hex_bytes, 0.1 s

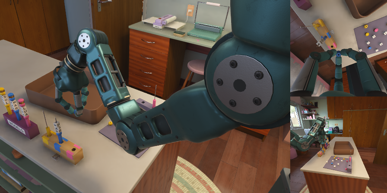R -196 433 541, 0 100 0, 100 0 3, 12, tips 0 -15 152, 13 7 152, -11 7 152. Base. Camera 614, 3 56 83, 100 -6 0

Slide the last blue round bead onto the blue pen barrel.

7DB7337D880C7F9795FFF800800800800800800800800800800800800
